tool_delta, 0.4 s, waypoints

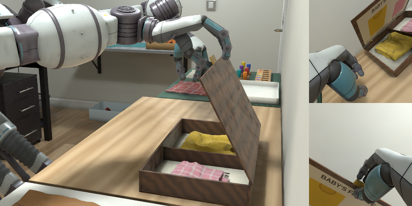R 158 150 952, 67 72 -21, 69 -70 -21, 27, tips 21 34 154, 30 81 154, 6 81 155. L 121 263 1286, 0 100 -1, -85 0 53, 28, tips 22 -34 153, 30 -82 154, 5 -82 154. Base. Camera 438, 0 27 96, 100 0 0

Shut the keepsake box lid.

R500469489498500500499t500501499i500500500m500500500 L500500500500500500499t500500500i500500500m500500500 B500500500
